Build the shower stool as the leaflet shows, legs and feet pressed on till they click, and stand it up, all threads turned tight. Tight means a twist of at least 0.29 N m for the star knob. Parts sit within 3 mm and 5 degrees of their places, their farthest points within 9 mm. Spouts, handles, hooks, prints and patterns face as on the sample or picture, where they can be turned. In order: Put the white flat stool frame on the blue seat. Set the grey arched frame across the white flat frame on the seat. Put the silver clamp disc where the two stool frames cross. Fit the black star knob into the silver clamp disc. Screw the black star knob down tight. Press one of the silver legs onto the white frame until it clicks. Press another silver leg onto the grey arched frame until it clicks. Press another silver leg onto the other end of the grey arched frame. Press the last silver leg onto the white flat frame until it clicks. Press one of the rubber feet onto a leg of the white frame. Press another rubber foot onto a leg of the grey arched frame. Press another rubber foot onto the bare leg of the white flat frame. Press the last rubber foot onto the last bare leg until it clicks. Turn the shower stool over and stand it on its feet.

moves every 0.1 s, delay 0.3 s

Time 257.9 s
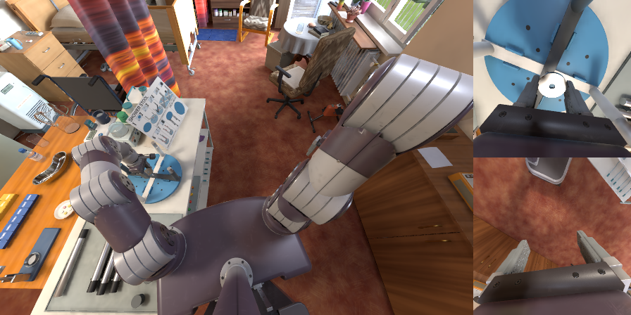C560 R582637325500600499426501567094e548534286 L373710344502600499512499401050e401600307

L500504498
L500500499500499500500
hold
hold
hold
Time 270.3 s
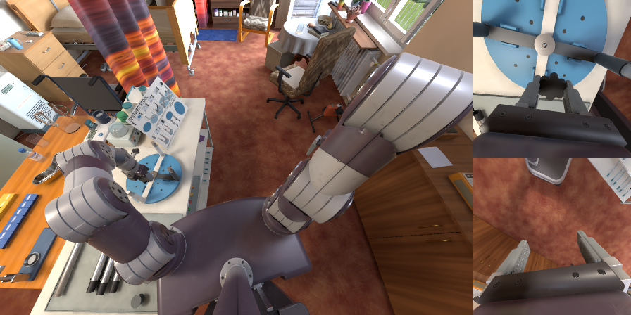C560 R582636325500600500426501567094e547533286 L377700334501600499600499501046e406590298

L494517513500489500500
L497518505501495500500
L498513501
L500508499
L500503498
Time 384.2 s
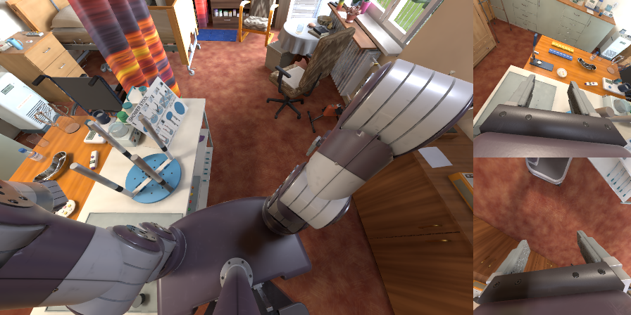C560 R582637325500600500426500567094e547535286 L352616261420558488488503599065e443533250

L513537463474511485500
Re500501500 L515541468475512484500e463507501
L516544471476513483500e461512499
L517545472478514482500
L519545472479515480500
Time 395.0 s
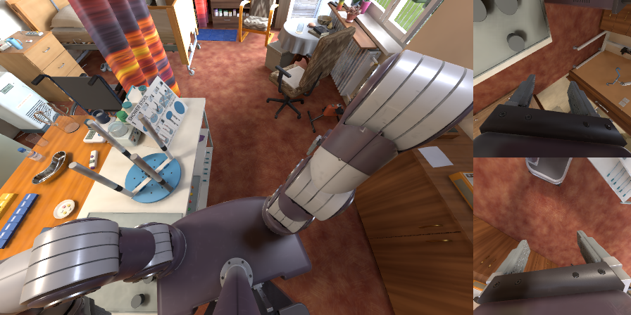C560 R582636325500600500426500567094e548533287 L396683194542579456575442468065e403577232

L501515505491473512500
L501515505490472512500
L501515505490472512500
L501514505491473511500
L500514506491473511500
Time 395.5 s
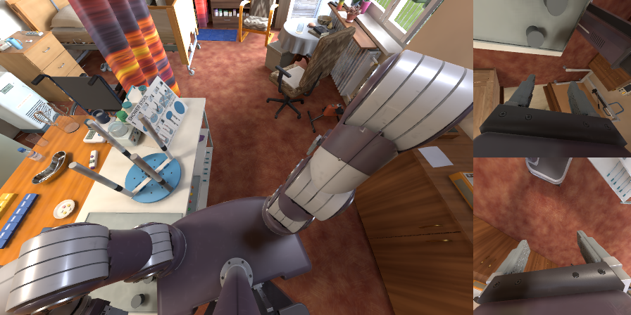C560 R582635325500600500426500567094e548533287 L397693197545582464589464529065e400584230

L500515505490472511500
L500516505491473510500e496511495
L499517505492476509500e493509495
Re500500500 L499517503494482507500e496512497
L500516502495488505500
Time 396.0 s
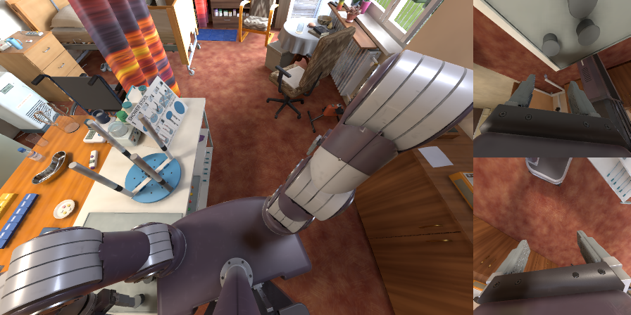C560 R582636325500600500426500567094e548533287 L397702200545585473565489576065e399591228

L500512502497494503500
L500508502
hold
L501500500500500500500
hold
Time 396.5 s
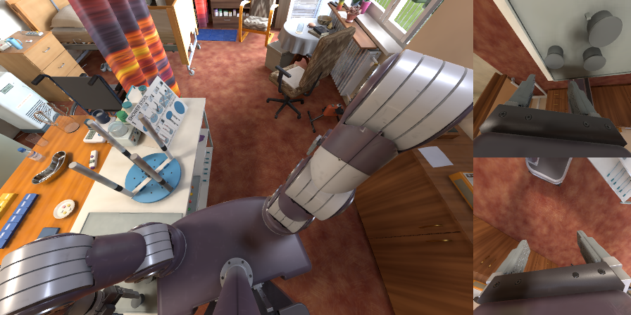C560 R582635325500600500426500567094e548533287 L397709201544586476548500588065e398596227

hold
hold
L500504501
L499510501
L498518500501500500500
L498524500
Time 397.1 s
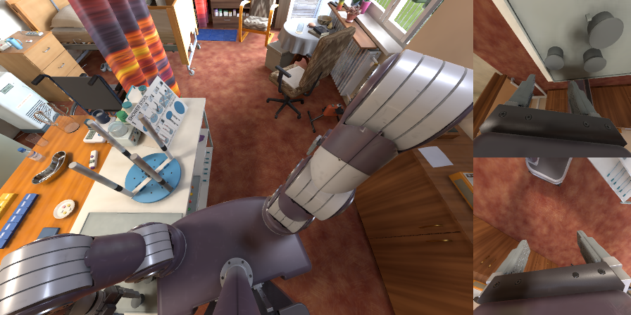C560 R582636325500600500426501567094e548533287 L397710201544586476548500588065e398597227

L499524500
L499520500
L500516500
L501512501
L500507501
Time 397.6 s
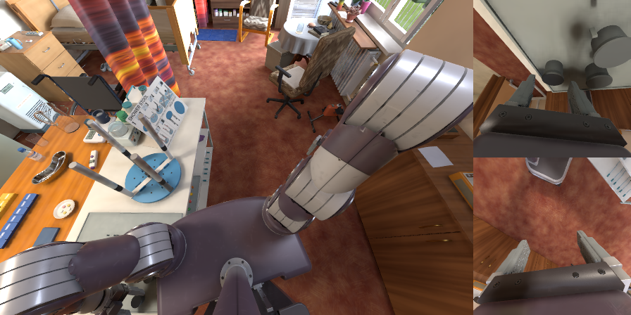C560 R582635325500600500426500567094e548533287 L396722201545586477548499588065e395608226

L499502500
L500500500
L501500500500500500468
hold
hold
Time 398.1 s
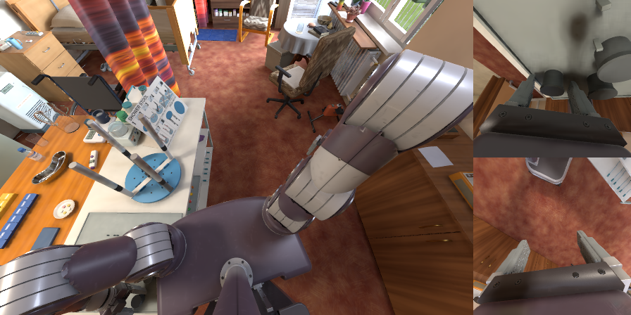C560 R582635325500600500426501567094e548533287 L396726201544587477548499588065e394611225

hold
hold
L500499501500500501494
L500498501
L501495500
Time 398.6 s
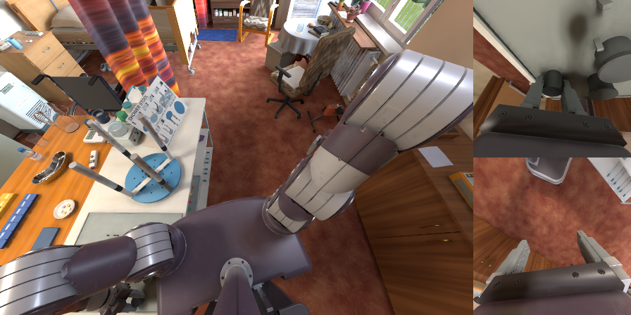C560 R582635325500600500426501567094e548533287 L396726201544587477548499588036e394612225

L501490500
L500482501
L501476501500500499509
L501476500
L501481500
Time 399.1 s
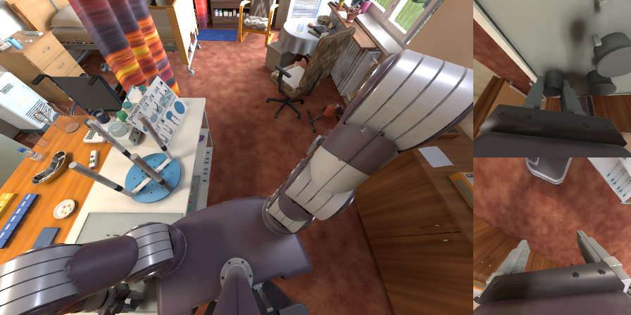C560 R582635325500600500426501567094e548533287 L396721201543587477548500588034e395607226

L500488500
L500495501500500500507
hold
L500499500
L500499500
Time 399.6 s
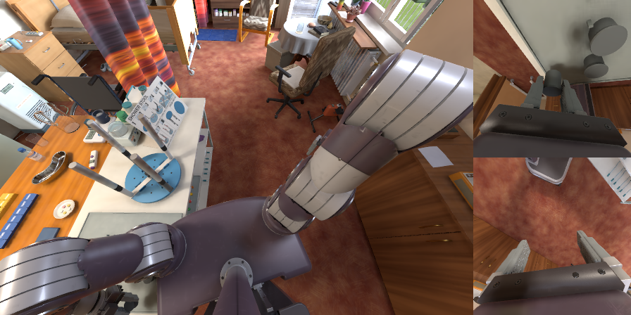C560 R582636325500600500426501567094e547533287 L396713200544587477548499588035e396600226

hold
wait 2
L500496505501503500500
L499492512502508500500
L497486521503515501500
L497480530505521501500
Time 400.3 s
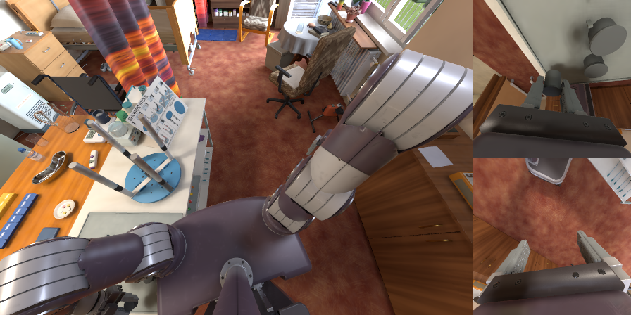C560 R582635325500600500426501567094e548533287 L396713201543587476550499587035e397599227

Re500500499 L496475537507526501500e505467527
Re500501500 L495472541508530500500e507463529
Re500501500 L494472542508532500500e512465530
L495473541507531500500
L495472541507532500500
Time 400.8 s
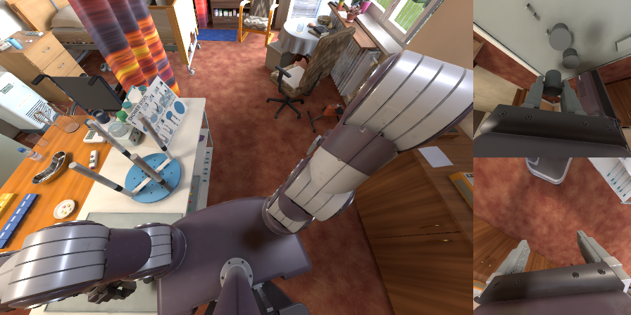C560 R582636325500600500426501567094e547533287 L393701218529590469581494558035e400584240

L495472541507532499500
Re500501500 L494473541507532499500e514470521
Re500502500 L494473542506532499500e508469521
Re500502500 L494472543506533499500e508469520
Re500502500 L494472544506533499500e510470518
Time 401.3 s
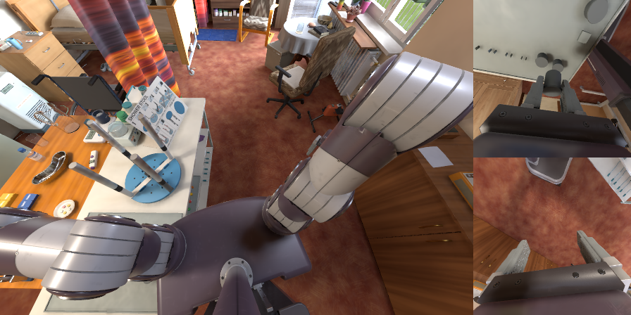C560 R582636325500600500426501567094e547533286 L390686240509594468600491500035e410567254

Re500502500 L494472544505532499500e512472516
L495471545505532499500
L495470547505532499500
L494469549505532500500
L494468550505532500500
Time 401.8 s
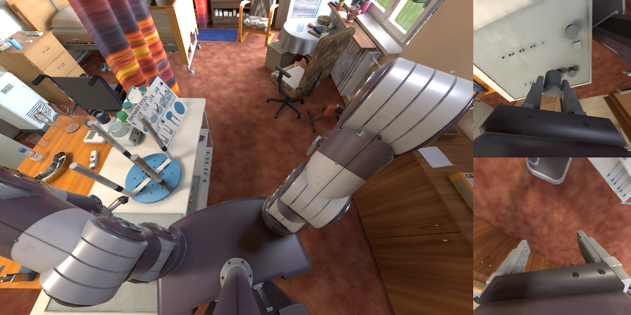C560 R582636325500600499426501567094e547535286 L387672263492597476581493442035e417552264

L494467551505532500500
L495467551505531501500
L495467551505530501500
L495466552504529502500
L495465553504529503500
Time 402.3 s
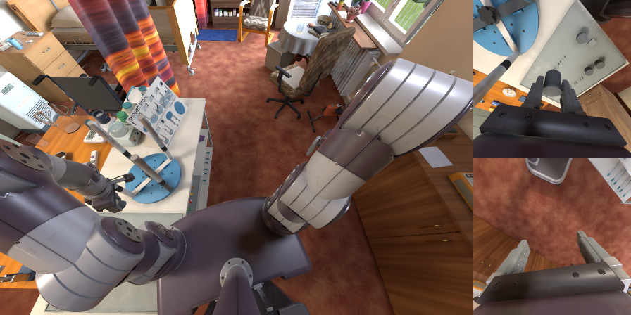C560 R582636325500600500426501567094e547535286 L383654291481598493534500406035e426543266

L495464554504529503500
L495464554505528504500
L495465554505527505500
L496465554504527505500
L499468556504528506500
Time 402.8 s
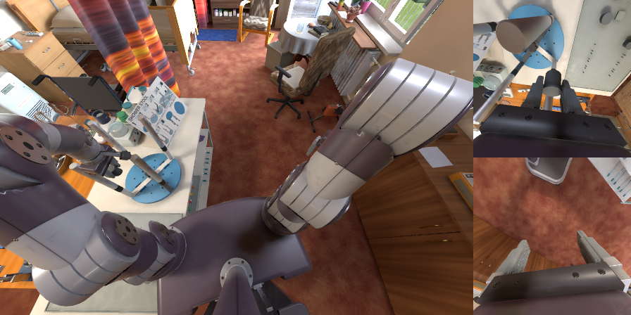C560 R582636325500600500426501567094e547535286 L381637316477597509486506401035e429539268

L504474557505528507500
L511481558505529508500
L517488558505529508500
L522495558506528508500
L523499554506527508500
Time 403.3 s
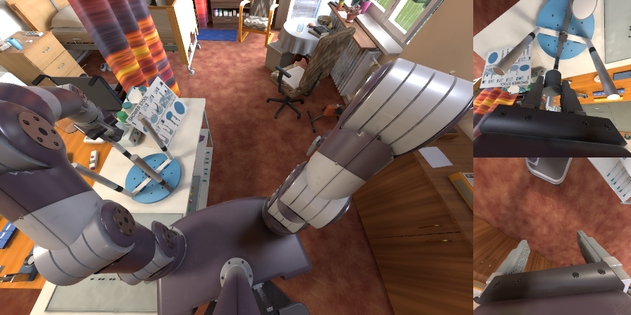C560 R582636325500600500426501567094e547535286 L382621349476592530434507425035e429540277

L519503543505522507500
L514505532504516505500
L508505518502509503500
L503504507
L501501501501501500500
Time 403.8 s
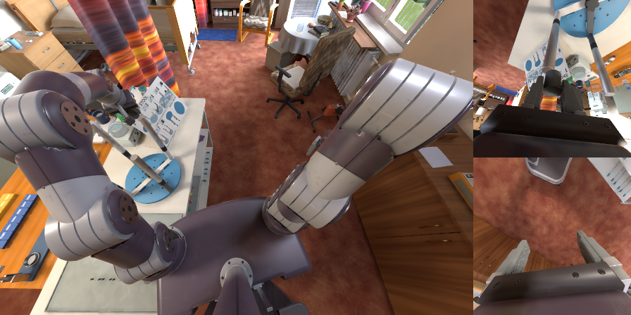C560 R582637325500600499426501567094e547535285 L392621375481587546408501460035e429546288

hold
hold
hold
hold
hold
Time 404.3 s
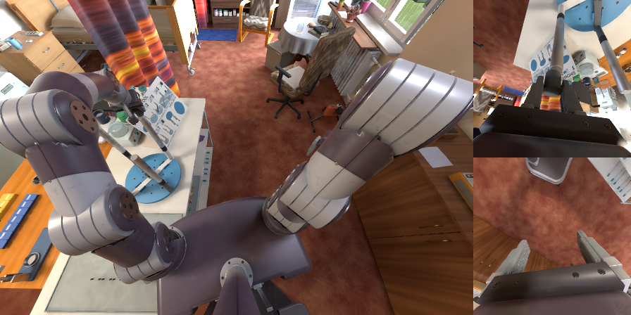C560 R582637325500600499426501567094e547535286 L393623377481586548407500464035e429547290

L499499497
hold
hold
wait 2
L499501498
L499503498
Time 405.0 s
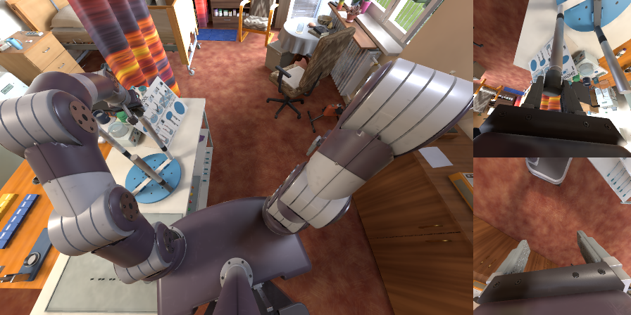C560 R582637325500600499426501567094e547535286 L393623377481586548407500464035e429547290

L498505499
L497507499
L498509499
L499509498
L500507498501500500505
L500507498
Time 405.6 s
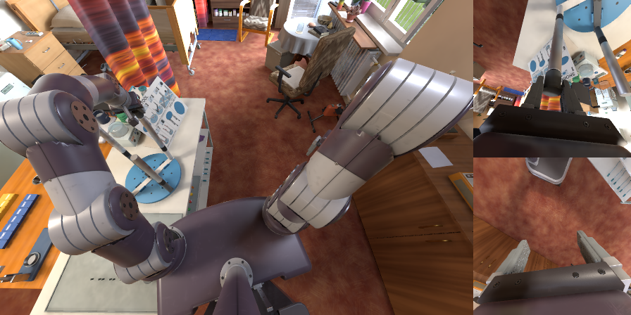C560 R582637325500600499426501567094e547535286 L392625377482586547407500464035e428548291

L500507498499500500490
L500507499499500500490
L498503500499500500490
L499500499
hold
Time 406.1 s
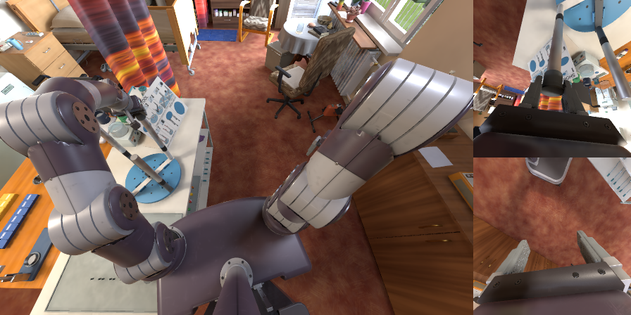C560 R582637325500600500426500567094e546535286 L392629377481585548407500464040e427549292

hold
hold
hold
hold
L500502499
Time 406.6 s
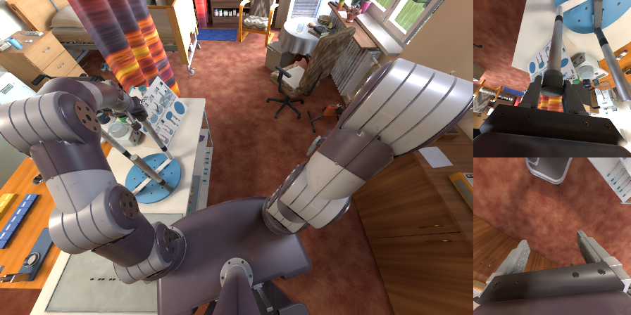C560 R582636325500600499426501567094e547535286 L392630377481586548407500464041e427549292

L500505499
L500506498
L500506498500500500514
L500504499
L500501499
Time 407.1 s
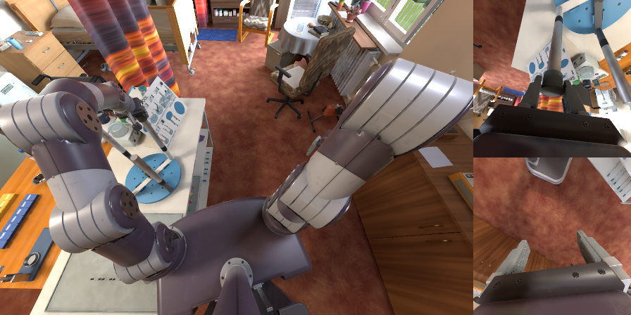C560 R582637325500600499426501567094e547535286 L392631377481586548407500464041e427550292

hold
L500498498
L500493498
L500487499
L500481499
L499478499
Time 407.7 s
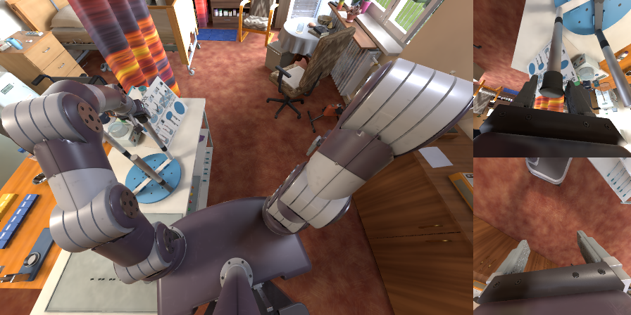C560 R582637325500600499426501567094e547535286 L392633377481586548407500464055e427550292

L499481500
L499485501500500500460
L499490501501500500460
L499495500500500500460
L500499499
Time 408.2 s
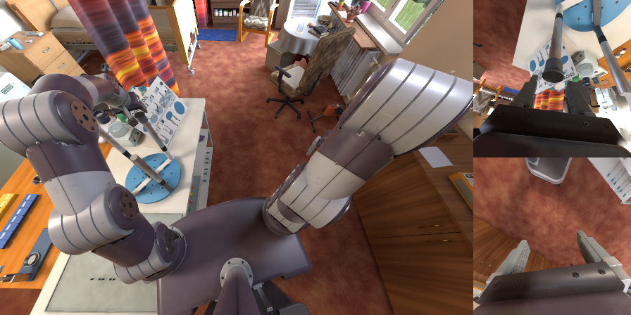C560 R582637325500600499426501567094e547535286 L392623378481586548407500464054e428547290

L500502499
L500505499
L500507499
L500509498
L500511498
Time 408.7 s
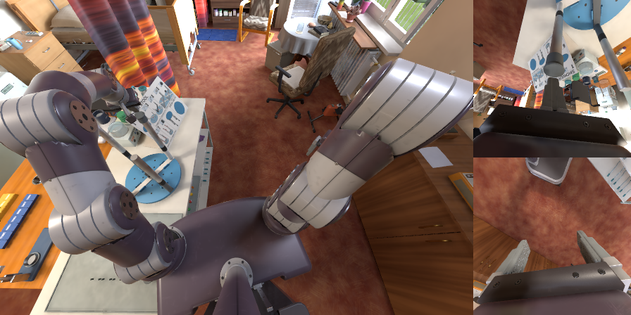C560 R582637325500600499426501567094e547535286 L392622378481586548407500464000e428547290

L500512499
L500515499
L500521499
L500526499
L499529500
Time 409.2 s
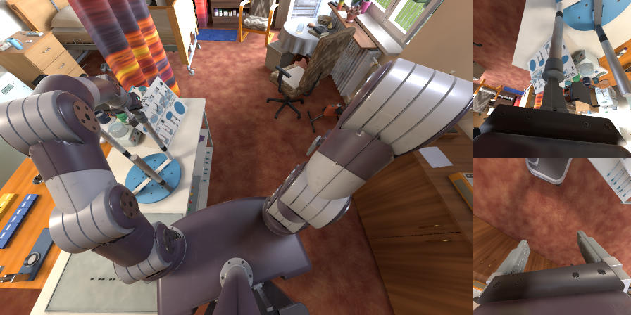C560 R582637325500600500426501567094e547535286 L392626378481585548407500464000e427549292

L499532500
hold
R496500504 L496503504500500500510
L496503504500500500505
hold
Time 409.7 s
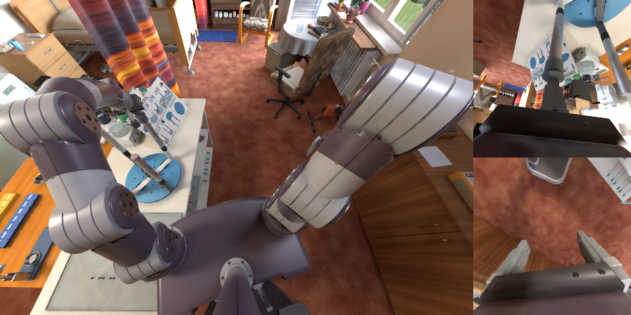C560 R582637326500600500426500567094e546535288 L391626380479583552407499464000e426549294

R500498499
hold
hold
L499502500
L499501500499500499500
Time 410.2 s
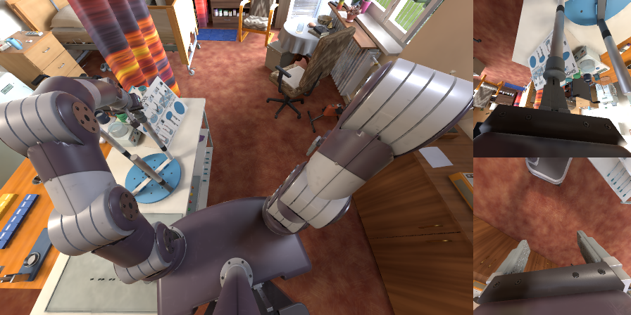C560 R582637325500600500426500567094e547535286 L391626379479583552407499464001e427548291

hold
hold
L500500499
L500498499
L499495499
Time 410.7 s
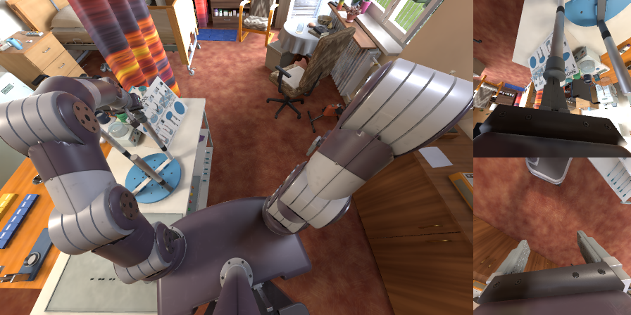C560 R582637325500600499426501567094e547535286 L391626379480583551407500464000e428549291

L498491494
L496487486500499501500
L493487475499497501540
L489490462499496501540
L485494451499494501540
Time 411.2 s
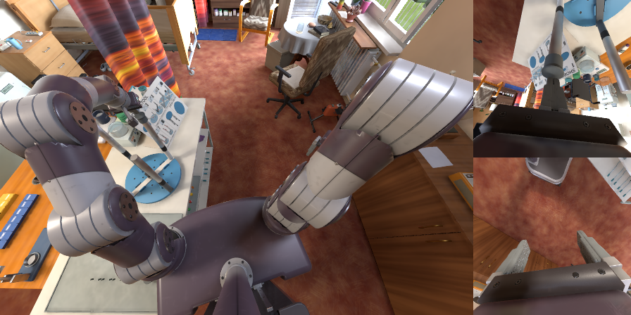C560 R582637325500600499426501567094e547535285 L391624377480583551407499464000e428548290

L481497443498493502529
L480500440497492502500
L481501440497491501500
L482503441497491501500
L484506443497491501500
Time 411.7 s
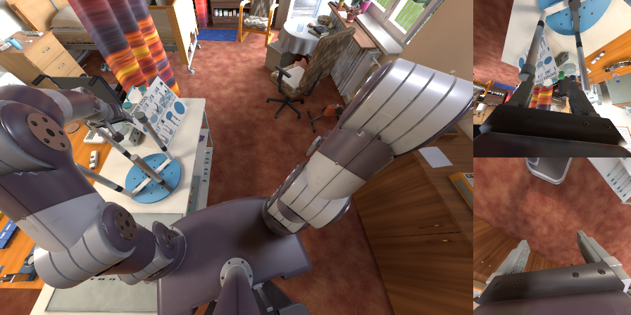C560 R582637325500600499426501567094e547535286 L382620351471584547412496453065e431539272

L487513444497491501500e507492480
L491521448498491501500
L495529451498492501500
L498535453497492501500
L499539455497492500500
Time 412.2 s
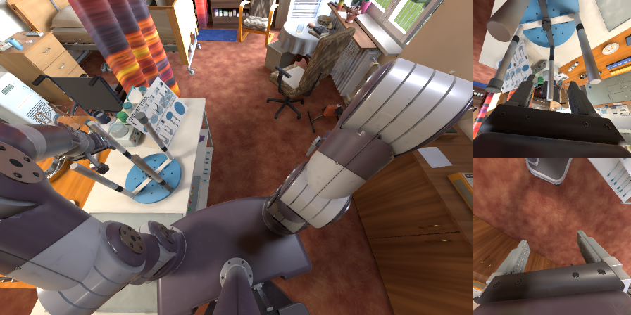C560 R582638325500600499426501567094e547535287 L375627321463585539420493440065e435536259

L499540455497492500500
L499540453498491500500
L500541451498490500500
L501541449498489500500
L501541450499487500500
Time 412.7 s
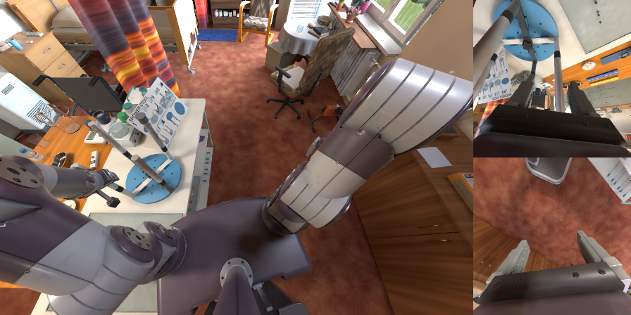C560 R582638325500600499426501567094e547535287 L376647298458586530430490429065e432540258

L501540452499486499500
L502539452500485499500
L503538452500483499500
L503537452500481499500
L504537451501480499500
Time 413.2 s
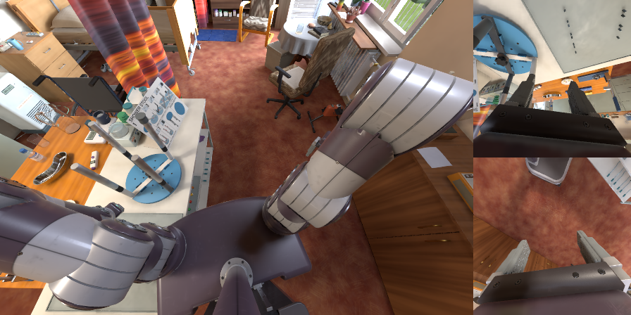C560 R582638325500600499426500567094e547535287 L377669272454586519448491415065e417551257

L505537451502479500500
L506537450502478500500
L506536450502478499500
L508537451502478499500
L508537454502479500500
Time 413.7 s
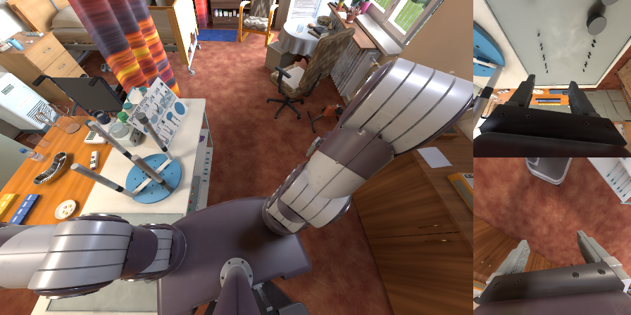C560 R582638325500600499426500567094e548535287 L379689246451587505482495402065e402570242

L507535461502481500500
L506528473501487500500
L504520485500492500500
L502513494
L501507499
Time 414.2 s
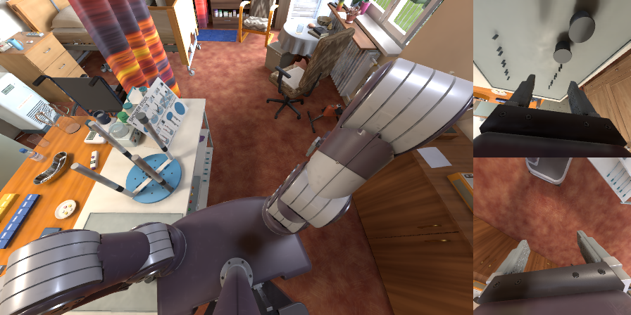C560 R582638325500600500426500567094e548535287 L383708225451587493516501401065e400590223

hold
hold
hold
hold
hold
Le476507488
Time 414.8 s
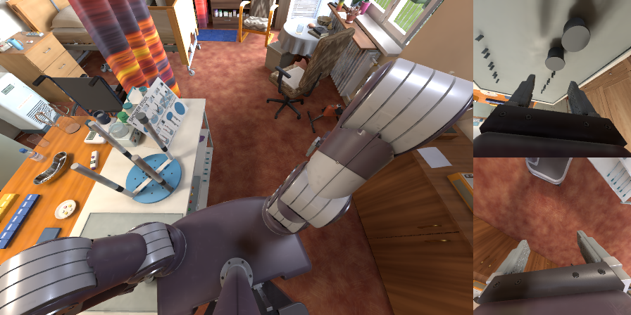C560 R582638325500600500426500567094e547535287 L383712223452587491519500402065e399594222

Le476507488
L500500501
hold
hold
L501504501
L502510501500500501500
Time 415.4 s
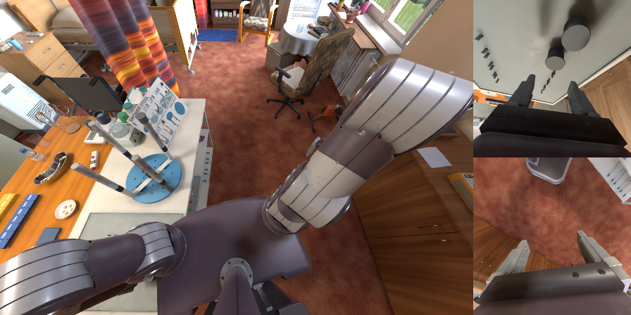C560 R582638325500600500426501567094e548535287 L383712223452587491519500402065e398594221

L502518501
L502523501
L502523501
L501520500499500501500
L501517500
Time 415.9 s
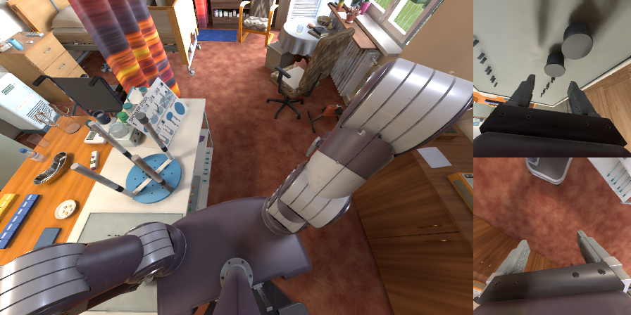C560 R582638325500600500426500567094e547535287 L384719224451587491519500402065e397602220

L501512501
L501506501
L500502500
hold
hold
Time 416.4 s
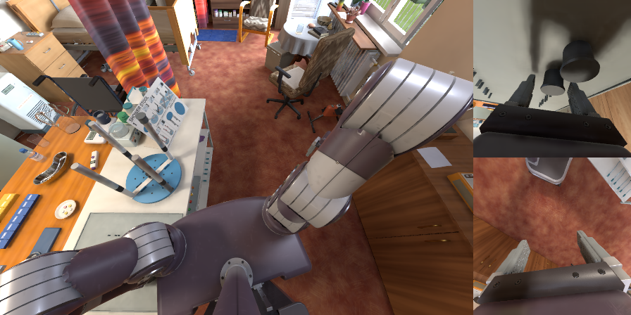C560 R582638325500600500426500567094e548535287 L384727224450586490519500402065e397610220

L500500500500500500468
hold
L501499501
L501499501
hold
L500500500500500500494
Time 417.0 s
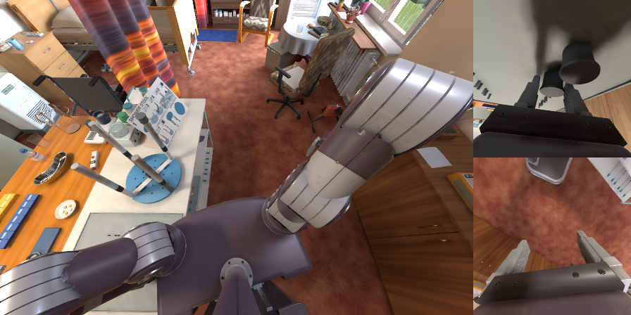C560 R582638325500600500426501567094e548535287 L384728224450586490519500402040e397611220

L500499500
L500495501
L500489501
L500482500
L501477500500500500508
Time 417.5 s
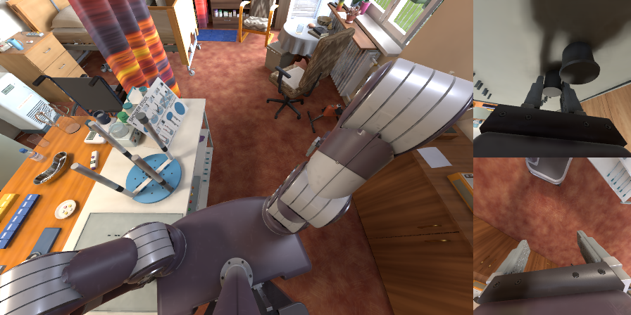C560 R582638325500600500426501567094e548535287 L384728224450586490519500402034e397611220

L501477501
L500481501
L499489500
L499495500
L500498500
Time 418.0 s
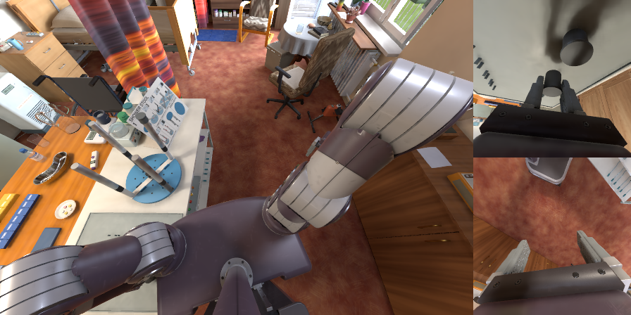C560 R582638325500600500426501567094e547535287 L384718224451586490519500402034e398601220

hold
hold
L499495505500502500500
L497488511499505499500
L494478520497510499500
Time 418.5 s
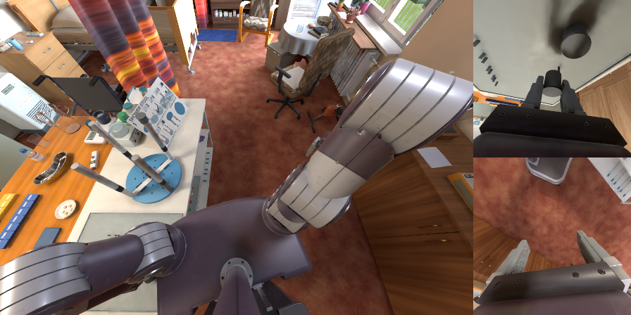C560 R582638325500600500426501567094e548535287 L384715224450586490519500402035e398598220

L491469529496514499500
L489462536496517499500
L488457540496519499500
L488455542497520500500
L488454542497519500500
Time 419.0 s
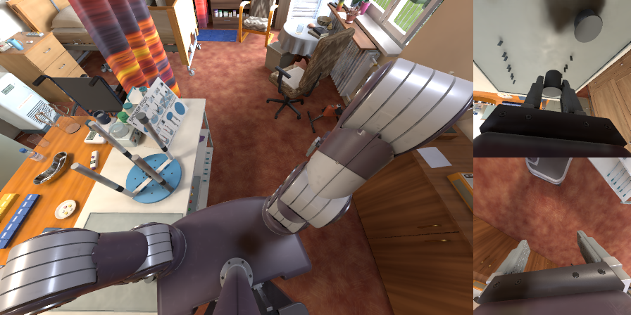C560 R582638325500600500426501567094e548535287 L380702235451587495499494400035e396584235

L488453541498518500500
L489454541499516500500
L489454541499514500500
Re500501500 L489453542500514500500e532461513
Re500502500 L490452542501513500500e529464508
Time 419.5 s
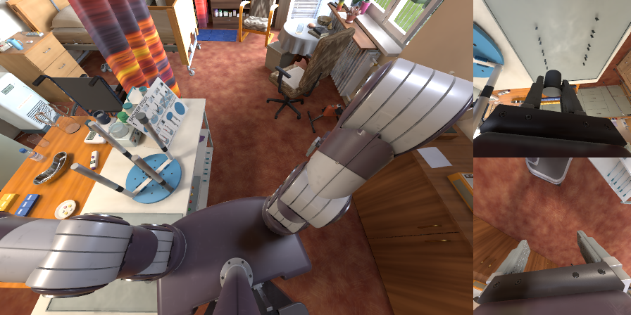C560 R582638325500600500426501567094e547535287 L374679255451587505469488406035e404562250

Re500502500 L490453541502511499500e527469505
L491454540502510499500
L491453540502509499500
L491454539502508499500
L492456537502507500500
